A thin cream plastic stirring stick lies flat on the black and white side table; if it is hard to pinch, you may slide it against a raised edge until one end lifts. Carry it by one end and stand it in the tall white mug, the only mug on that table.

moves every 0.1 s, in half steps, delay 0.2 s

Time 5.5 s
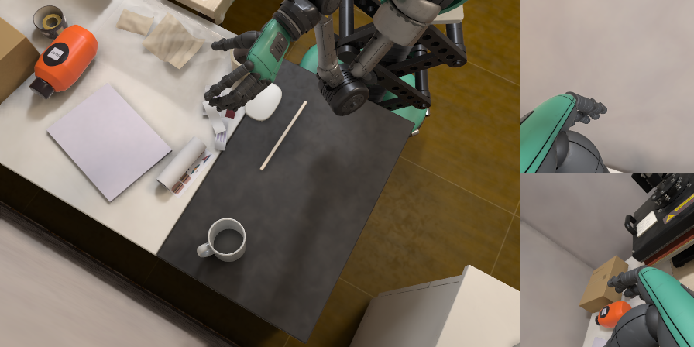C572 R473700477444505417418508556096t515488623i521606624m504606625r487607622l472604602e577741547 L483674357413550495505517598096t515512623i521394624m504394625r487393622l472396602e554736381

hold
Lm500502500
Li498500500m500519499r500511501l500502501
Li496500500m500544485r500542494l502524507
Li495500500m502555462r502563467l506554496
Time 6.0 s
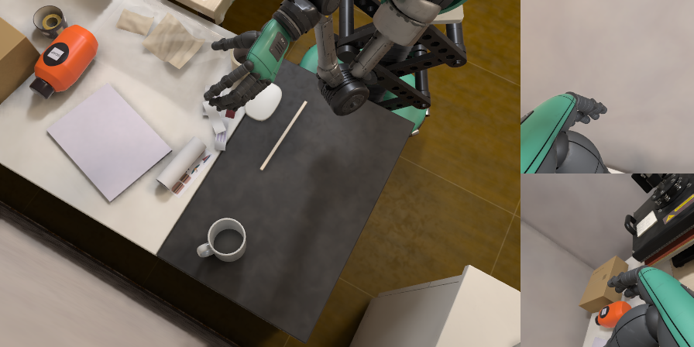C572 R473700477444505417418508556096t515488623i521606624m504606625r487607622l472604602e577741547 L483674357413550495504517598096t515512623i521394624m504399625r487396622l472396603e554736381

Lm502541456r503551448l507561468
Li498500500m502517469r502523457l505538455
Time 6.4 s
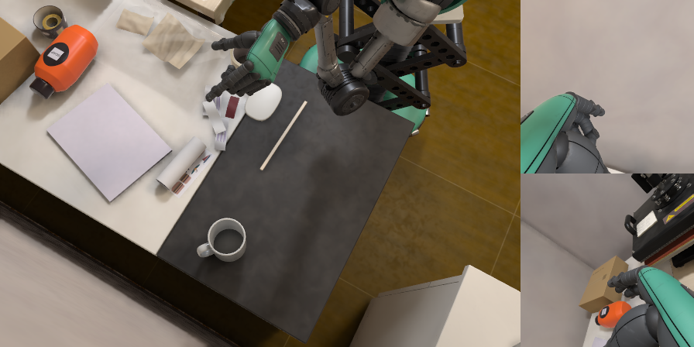C572 R473700477444505417418508556096t515488623i521606624m504606625r487607622l472604602e577741547 L483674357413550495504517598071t515512623i516396624m506456581r490461575l479462577e554736381

Li500501500m500500496r500499495l500499494
L502510496502496496500t500494501i500506501
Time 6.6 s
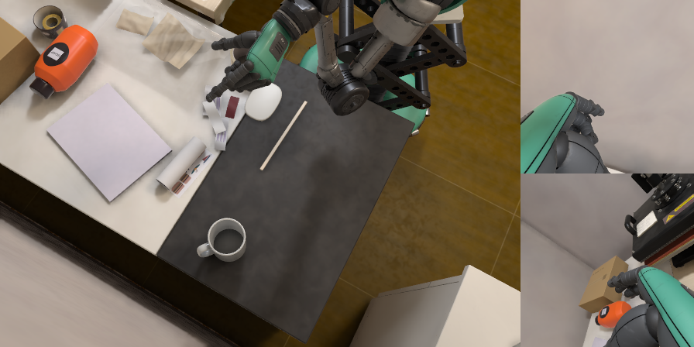C572 R473700477444505417418508556096t515488623i521606624m504606625r487607622l472604602e577741547 L483674357413550495504517598072t515512623i516395624m506456578r490461571l478462564e554736381

L504528491505492494500t500489501i500511501
L505548485510484487500t500488501i500514498
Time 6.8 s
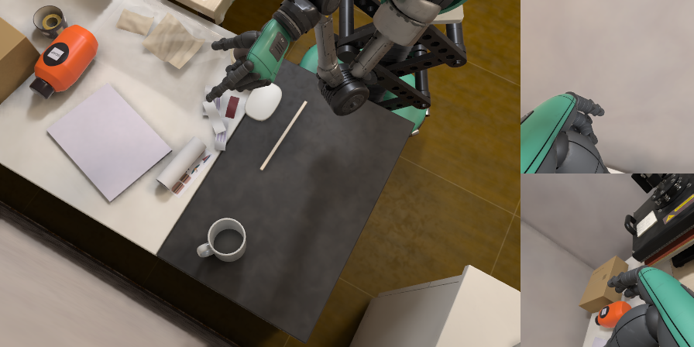C572 R473700477444505417418508556096t515488623i521606624m504606625r487607622l472604602e577741547 L483674356414550495504517598069t515511623i516397624m506456575r490460567l478461561e554736381

L507566479514480482500t500489499i500514492
L510580478516476479500t500489493i500514484
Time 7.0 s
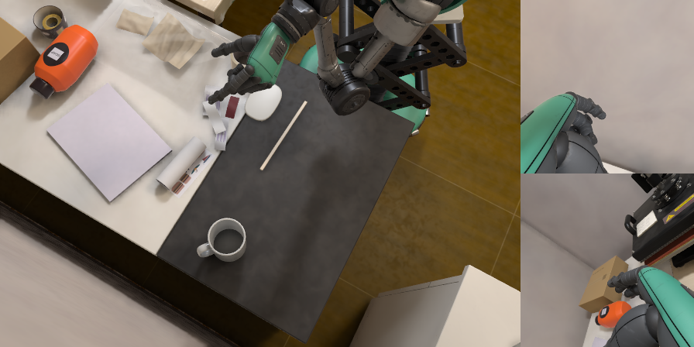C572 R473700477444505417418508556096t515488623i521606624m504606625r487607622l472604602e577741547 L484678355415552493501515599059t515504624i516404625m506456575r490460566l478461560e555737382

L513588480517474477500t500488485i500511485e527516508
L514590482515472476500t501490484i501510491e522514514
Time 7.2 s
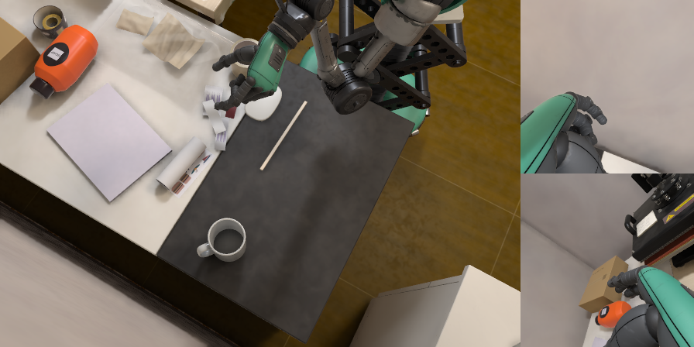C572 R473700477444505417418509556096t515488623i521606624m504606625r487607622l472604602e577741547 L485687352421560489492508599043t515495623i516418616m506456575r490460566l478461560e558739384

L516590483516470474500t501491489i502510498e511516538
L517590488518472475500t501488495e506516545
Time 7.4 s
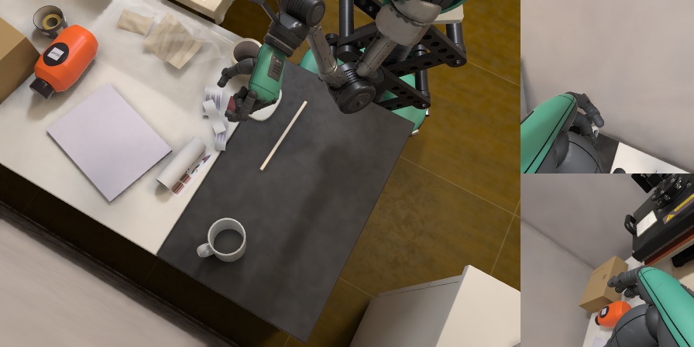C572 R473700477444505417418509556096t515488623i521606624m504606625r487607622l472604602e577741547 L486695351426565486486505599034t516488614i516423609m506456575r490460566l478461560e559740384

L519590493518472475500t501489498i501505500
L520592494518472475500t500496499i500501499
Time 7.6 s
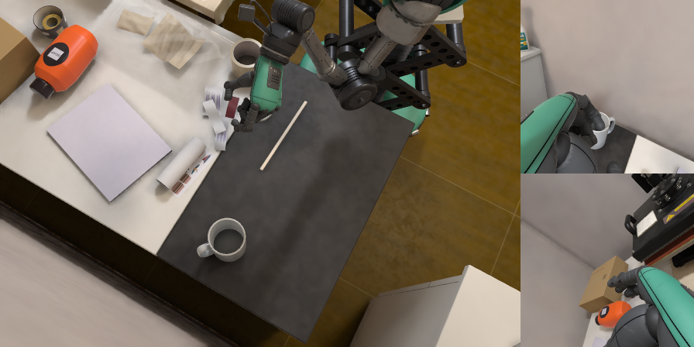C572 R473700477444505417418508556096t515488623i521606624m504606625r487607622l472604602e577741547 L488704349433572483476501597025t517483607i517429608m506456575r490460566l478461560e561742387

L522590495517472477500t500499499i501505498m500500498r500500498l501500498
L523590497517472477500t500504500i500502500m500500499r501500500l501500500
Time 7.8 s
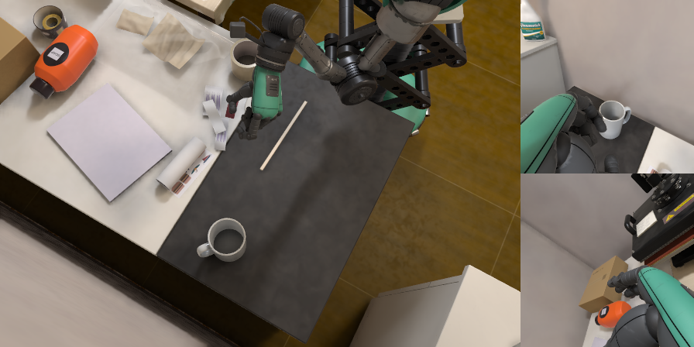C572 R473700477444505417418509556096t515488623i521606624m504606625r487607622l472604602e577741547 L491716348444580482464496593016t517475606i518432608m506456575r490460566l478461560e562744392

L523590502518472475500t500498501r500500501e503508541
L524590504518472475500t500496501m500500501r500500501e494506557
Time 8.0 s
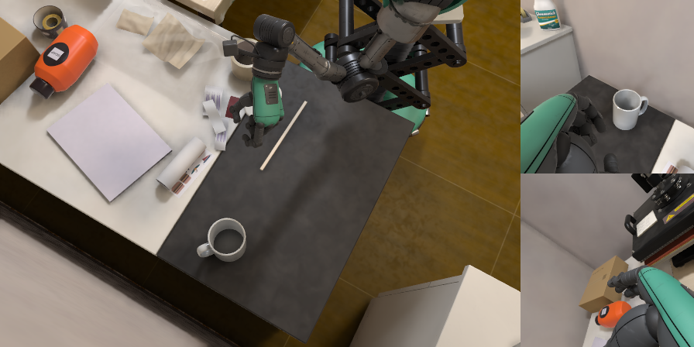C572 R473700477444505417418508556096t515488623i521606624m504606625r487607622l472604602e577741547 L493723348450584481457494590016t517476606i518434607m506456574r490460565l479461559e563744394

L526590505518472475500e491502564
L527590508516472474500t500497498i500504498m501500500r500500499l500500499e491500559
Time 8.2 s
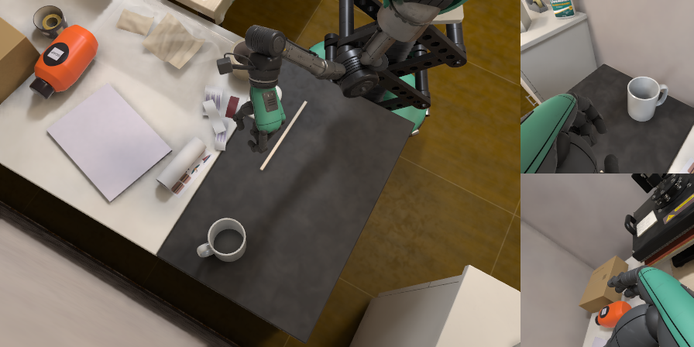C572 R473700477444505417418508556096t515488623i521606624m504606625r487607622l472604602e577741547 L496735348461591483446492584015t517475607i518434608m506456574r490460566l479461560e563745401

L528588510515472476500t501492496i501510496m500500497r500500497l500500497e489496554
L529588513517472477500t500499499i500502499m500501500r500500499l500500499e487494549
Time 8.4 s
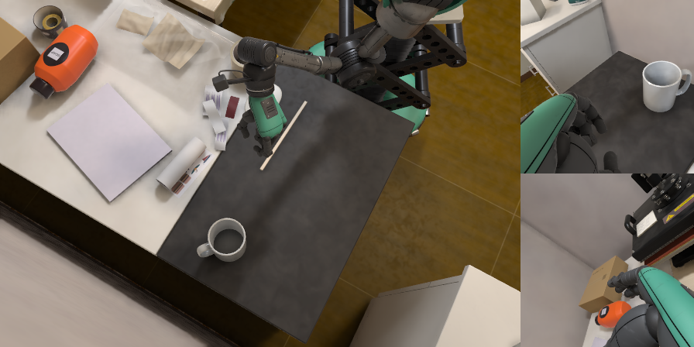C572 R473700477444505417418508556096t515488623i521606624m504606625r487607622l472604602e577741547 L499745349471595485437493578012t517473607i518434607m506456574r490460566l479461560e563745407

L531588514517472477500t500502501i499496502m500500501r500500501l500500501e485492544
L531584514517472477500t500504502m500500502e482490536
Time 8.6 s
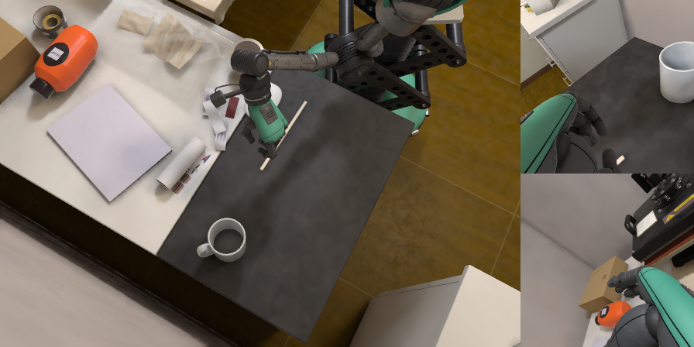C572 R473700477444505417418509556096t515488623i521606624m504606625r487607622l472604602e577741547 L503754351480597489429494571005t517468604i518440605m506457572r490460564l479461558e561745412

L528578515514474478500e481488529
L523564512513480482500e482488520
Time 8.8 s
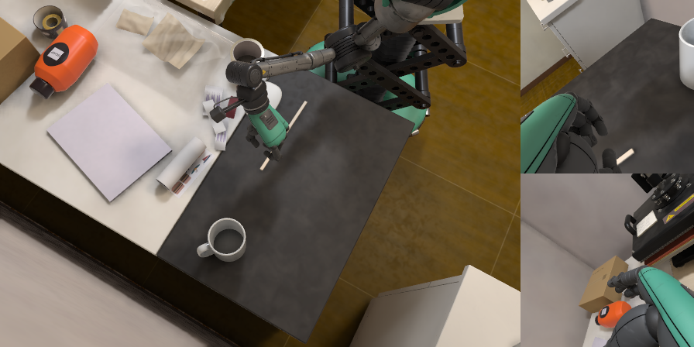C572 R473700477444505417418508556096t515488623i521606624m504606625r487607622l472604602e577741547 L505761352487599492424495565010t517471606i518436607m506457574r490460566l479461559e561744414

L517548510509484484500e485492513
L512528508506490492500e490496507
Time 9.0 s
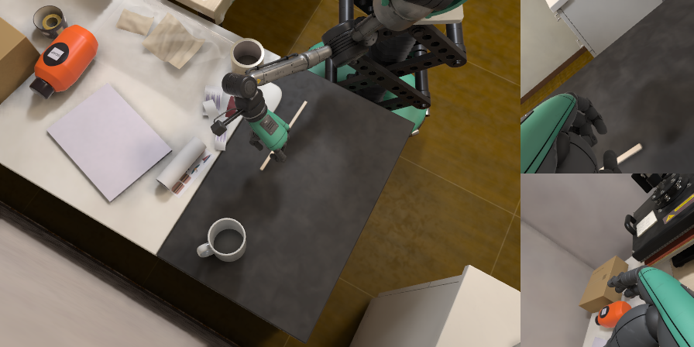C572 R473700477444505417418508556096t515488623i521606624m504606625r487607622l472604602e577741547 L508769354495600496418498558012t517472606i517434608m506457574r490460566l479461560e559743417

L505512502
L502502501
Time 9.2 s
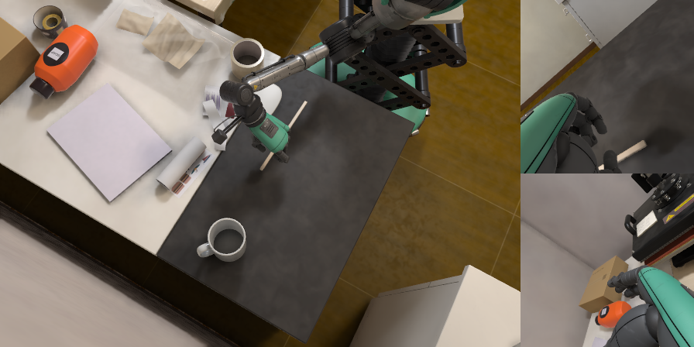C572 R473700477444505417418509556096t515488623i521606624m504606625r487607622l472604602e577741547 L510774355500600500415500553012t517472606i517434608m506457574r490460566l479461560e557742419

hold
hold
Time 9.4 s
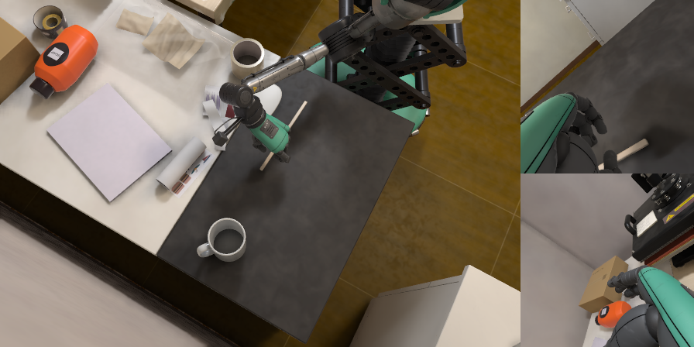C572 R473700477444505417418508556096t515488623i521606624m504606625r487607622l472604602e577741547 L511774355500600500415500553012t517472606i517434608m506457574r490460566l479461560e557742419

L498508499
L494524499500502500500e508506486
L492538499e515510476
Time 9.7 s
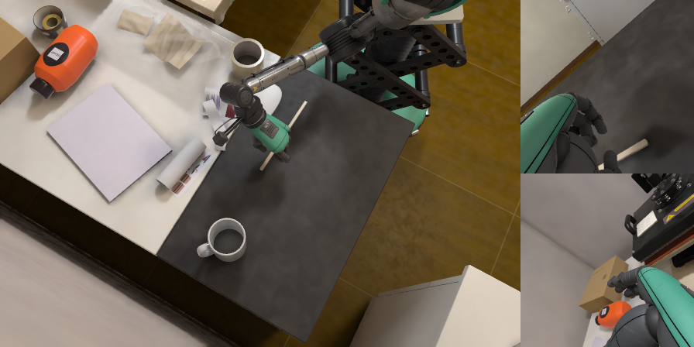C572 R473700477444505417418508556096t515488623i521606624m504606625r487607622l472604602e577741547 L511774355500600500415500553012t517472606i517434608m506457574r490460566l479461560e557742419

L496546498500502500500e520512474
L496544498e520510476
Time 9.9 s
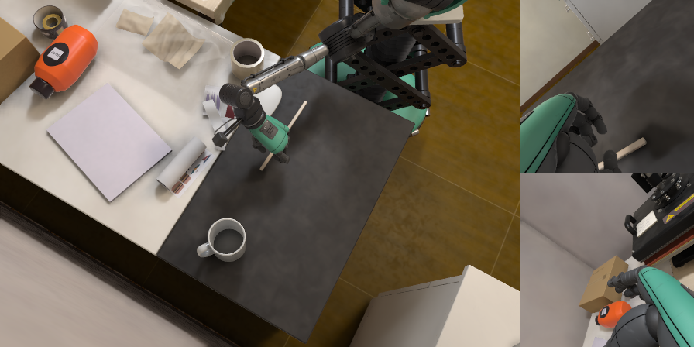C572 R473700477444505417418508556096t515488623i521606624m504606625r487607622l472604602e577741547 L510776355500600500415500553012t517472606i517434608m506457574r490460566l479461560e557743419

L499540502e520508476
L499530502e514506478
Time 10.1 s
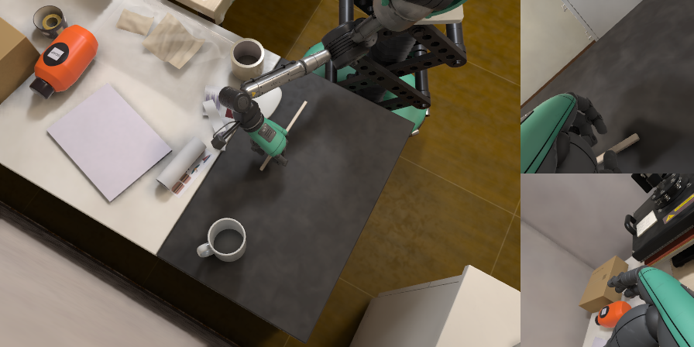C572 R473700477444505417418508556096t515488623i521606624m504606625r487607622l472604602e577741547 L509781355500600500416500554012t517472606i517434608m506457574r490460566l479461560e559744416

L500522500e512506483
L500514500e508504488
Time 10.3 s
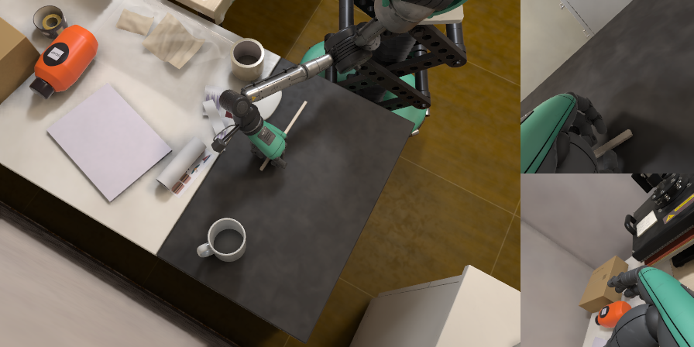C572 R473700477444505417418508556096t515488623i521606624m504606625r487607622l472604602e577741547 L509786355500600500416500554012t517472606i517434608m506457574r490460566l479461560e562745412

hold
hold
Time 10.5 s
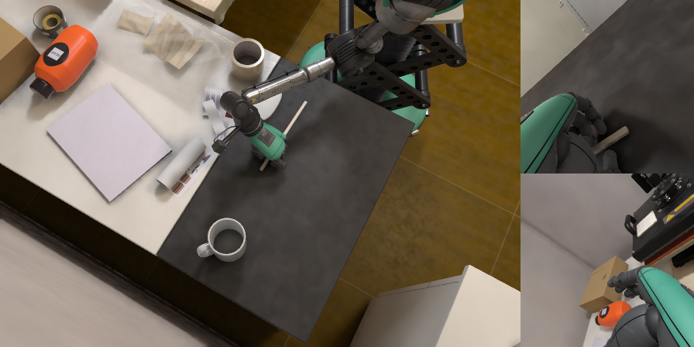C572 R473700478444505417418508556096t515488623i521606624m504606625r487607622l472604602e577741547 L509787355500600499416500554012t517472606i517434607m506457574r490460566l479461560e563745411

hold
Lt501500502i500500502
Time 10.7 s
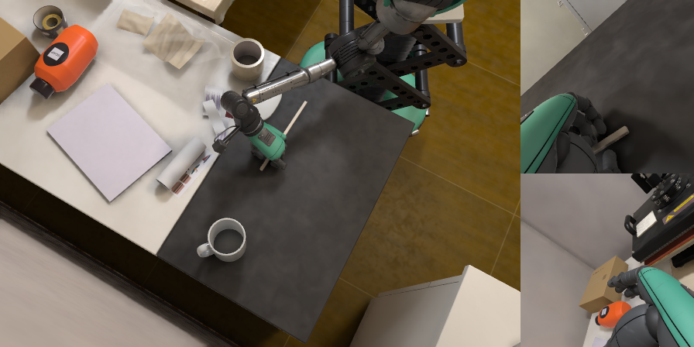C572 R473700478444505417418508556096t515488623i521606624m504606625r487607622l472604602e577741547 L509787355499600499416500554011t517472605i518434607m506457574r490460566l479461560e563745411

L501508498
L500504500t501498502i500501502e505502494
L500504500t500496501i500504501
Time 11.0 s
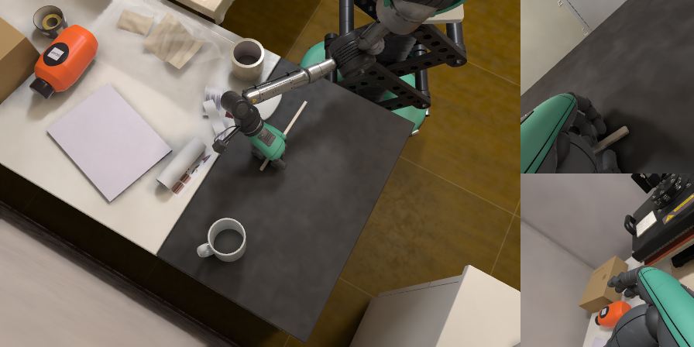C572 R473700478444505417418509556096t515488623i521606624m504606625r487607622l472604602e577741547 L509787355499600499416500554011t517472606i518434607m506457574r490460566l479461560e563745411

Lt500495500i500505500
Li500505500
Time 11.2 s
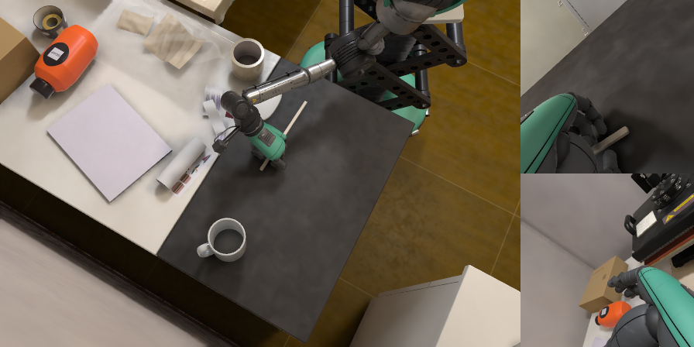C572 R473700478444505417418509556096t515488623i521606624m504606625r487607622l472604602e577741547 L509787355499600500416500554011t517472606i518434607m506457574r490460566l479461560e563745410

Li501504500
Li500504501
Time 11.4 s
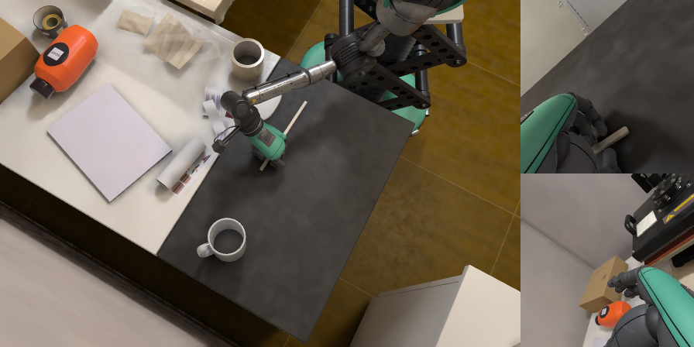C572 R473700477444505417418508556096t515488623i521606624m504606625r487607622l472604602e577741547 L509787355500600500416500554007t517469606i518437607m506457574r490460566l479461560e563746410

Lt500498501i500504501
Lt500497501i500504501
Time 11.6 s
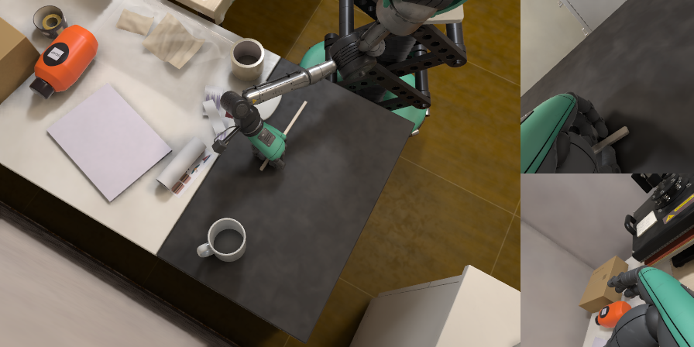C572 R473700478444505417418508556096t515488623i521606624m504606625r487607622l472604602e577741547 L509787355500600500416500554003t517467606i518440607m506457574r490460566l479461560e563746409

Li500504500
Lt501500500i500500501
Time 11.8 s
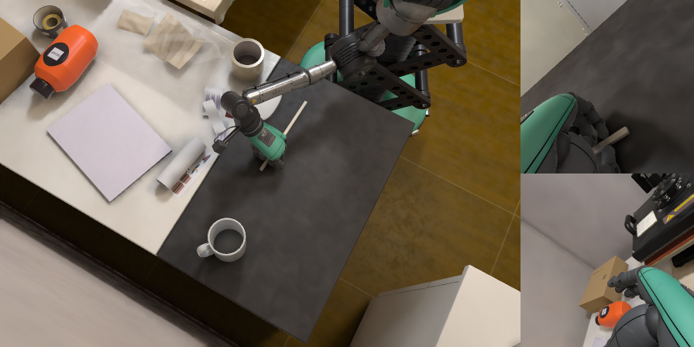C572 R473700478444505417418508556096t515488623i521606624m504606625r487607622l472604602e577741547 L509787355500600500416500554002t517466606i518442607m506457574r490460566l479461560e563746409

L500506500t501495497i501505497m500500499r500500499l500500499
Lt502489493i502511493m500500497r500500497l501500497
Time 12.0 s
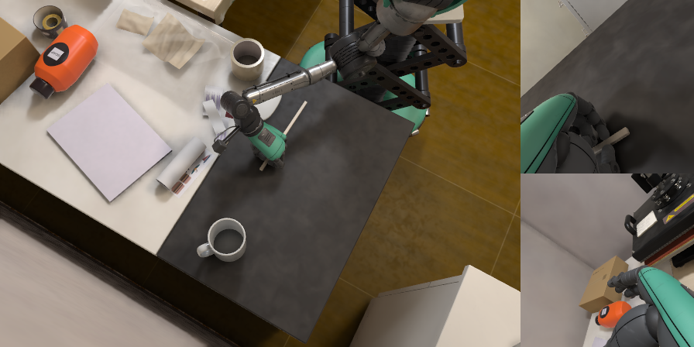C572 R473700478444505417418508556096t515488623i521606624m504606625r487607622l472604602e577741547 L509787355500600500416500554000t517465606i519443608m506457574r490460566l479461560e563746409

L500504500t502484490i503515490
L498494499t502485491i503515491m500500497r500500497l501499497e496498509
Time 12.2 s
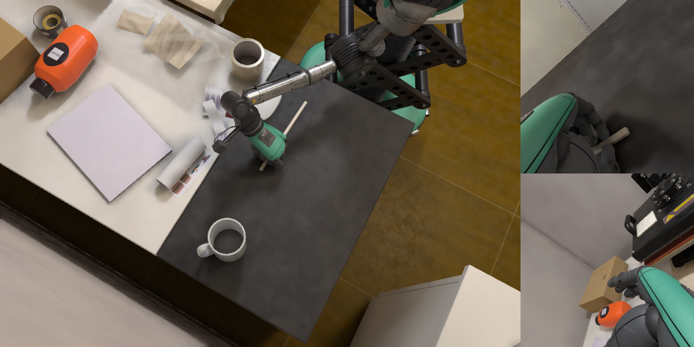C572 R473700478444505417418508556096t515488623i521606624m504606625r487607622l472604602e577741547 L509787355500600500416500554000t517464606i519444607m506457573r490460565l479461559e563746409

L498484499t502484491m500500497r500500497l501500497e490496517
L496468498i503515491m500500497r500500497e483492523
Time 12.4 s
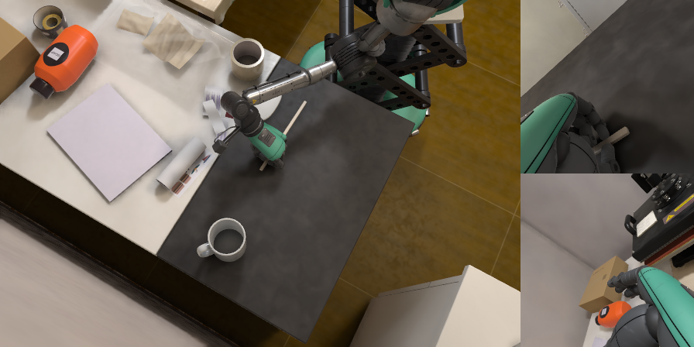C572 R473700478444505417418508556096t515488623i521606624m504606625r487607622l472604602e577741547 L509787355500600500416500554000t518464606i519444607m506457571r490460563l479461557e563746410

L497454497500502500500m500500497r500500497l500500498e480490526
L495436491496504505500e478490525
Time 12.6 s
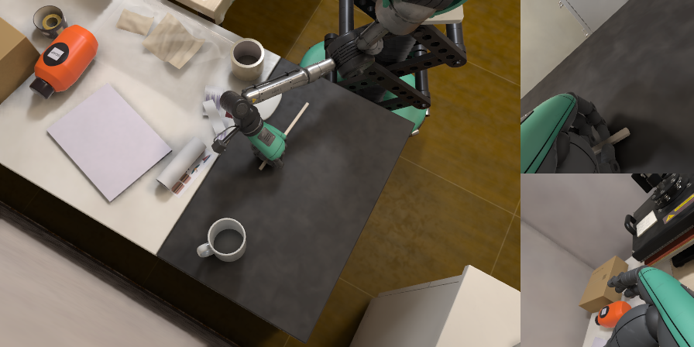C572 R472700477444505417418508556096t515488623i521606624m504606625r487607622l472604602e577741547 L509784355500600500416500554000t518464606i519444607m506457569r490460561l480461555e561745412

L490422484492506507500m500500497r500499497l500500498e482492516
L482408477489512515500e490496498
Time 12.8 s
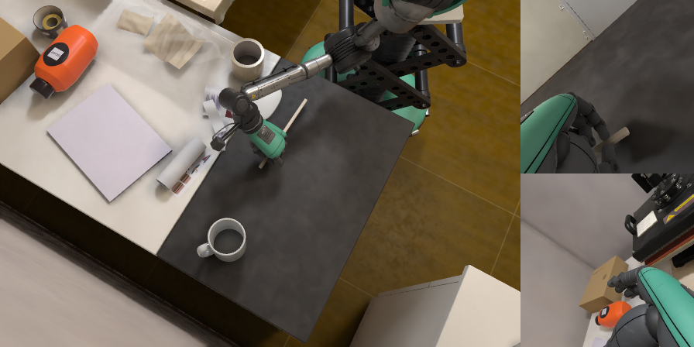C572 R473700477444505417418508556096t515488623i521606624m504606625r487607622l472604602e577741547 L509780354499600500416499555000t517464606i519444607m506457568r490460560l479461554e560744413

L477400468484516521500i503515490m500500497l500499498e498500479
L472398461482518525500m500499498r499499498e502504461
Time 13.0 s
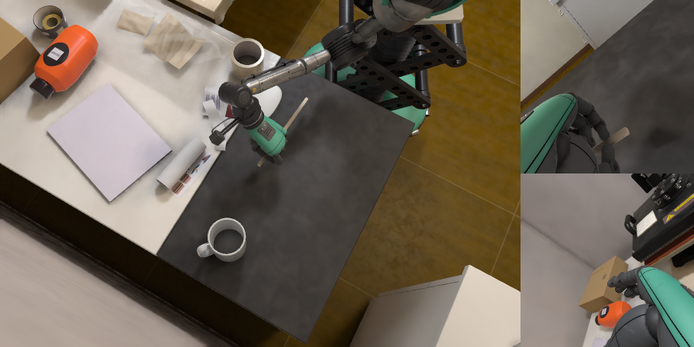C572 R473700477444505417418509556096t515488623i521606624m504606625r487607622l472604602e577741547 L507772352496600497418498557000t517464606i519444608m507456566r491460558l479461553e558743415

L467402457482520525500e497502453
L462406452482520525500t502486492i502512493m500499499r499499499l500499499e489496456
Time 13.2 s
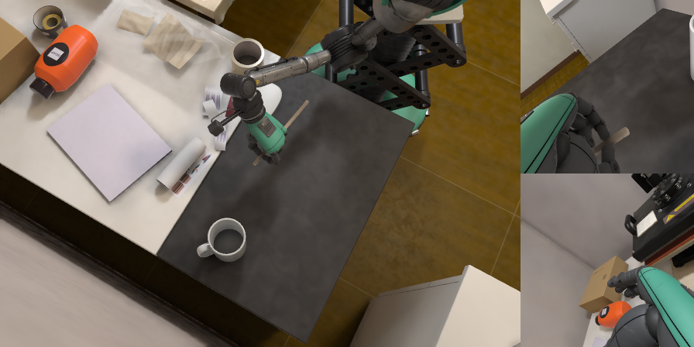C572 R473700477444505417418508556096t515488623i521606624m504606625r487607622l472604602e577741547 L504761349487599491422495562000t518462605i519447606m507456564r491459557l479460552e558743414

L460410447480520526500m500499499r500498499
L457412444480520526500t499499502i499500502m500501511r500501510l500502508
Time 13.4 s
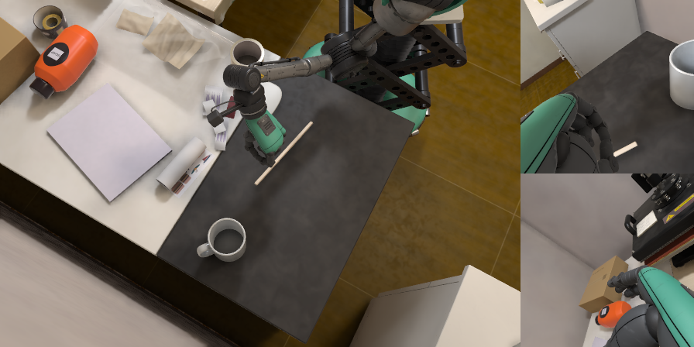C572 R473700477444505417418508556096t515488623i521606624m504606625r487607622l472604602e577741547 L500749342475596485428492569000t518460604i520449605m507455564r490459556l478459551e557743407

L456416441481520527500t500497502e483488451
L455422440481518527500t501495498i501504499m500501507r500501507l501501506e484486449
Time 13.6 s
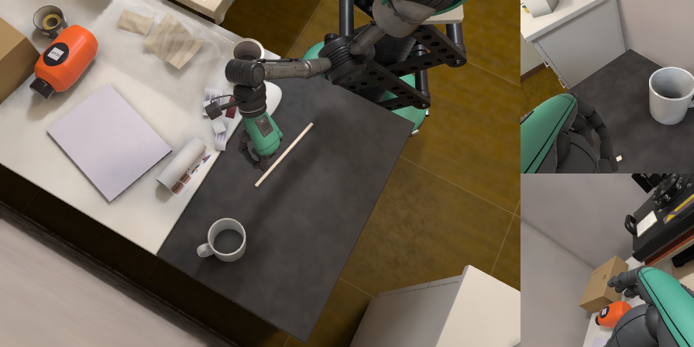C572 R473700477444505417418508556096t515488623i521606624m504606625r487607622l472604602e577741547 L495739336466592481434491575000t518459605i520449606m507456565r490458558l478460553e555742403

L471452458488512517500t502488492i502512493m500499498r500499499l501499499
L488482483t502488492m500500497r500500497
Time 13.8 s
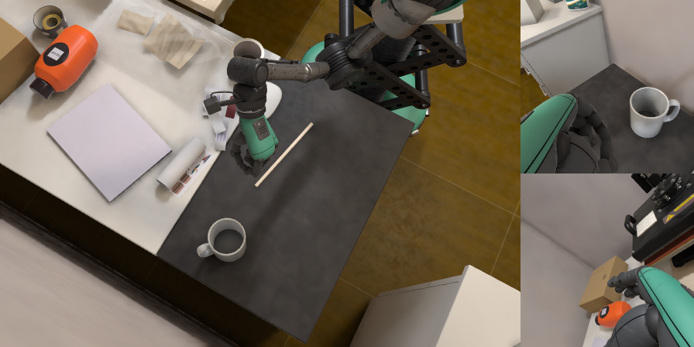C572 R473700478444505417418509556096t515488623i521606624m504606625r487607622l472604602e577741547 L491733332458588478438490578000t517459607i519448608m507457573r490460565l478461558e554741400

Lt501493496i501507496m500500497r500500497l501499497
Lt500498498i500502499m500500497r500500497l501500498
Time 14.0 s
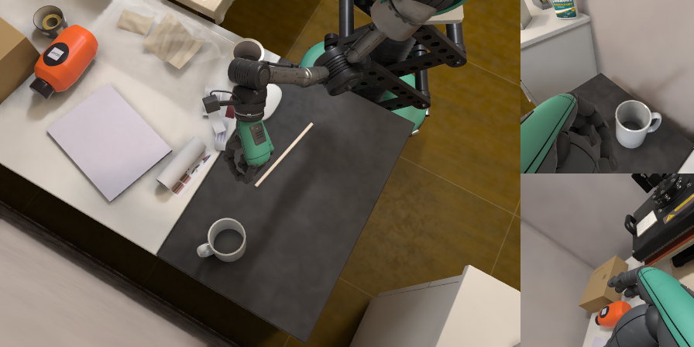C572 R473700477444505417418508556096t515488623i521606624m504606625r487607622l472604602e577741547 L488729328453585477442490581000t517459606i520449607m507456571r490459563l479460557e552740396

Lt500500499i499501499m500500497r500500497l500500498
L504504502501500498500t500500499i498500500
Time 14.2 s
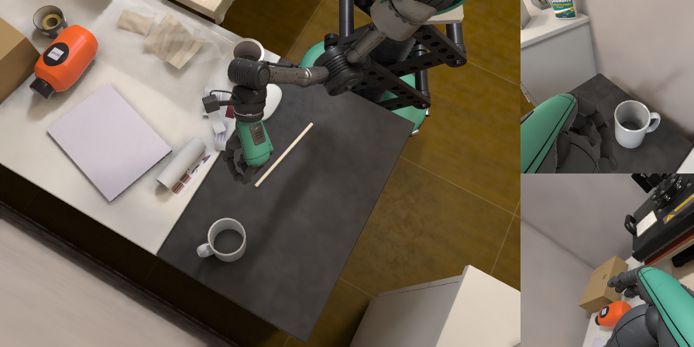C572 R473700478444505417418508556096t515488623i521606624m504606625r487607622l472604602e577741547 L488728328453585477442490581000t517459606i521449607m507456569r490459562l479460555e552740396

L515516511505498494500t500504500i499496500m500500501r500500501l500500501
L529534524508494486500t500510500i499488500m500500505
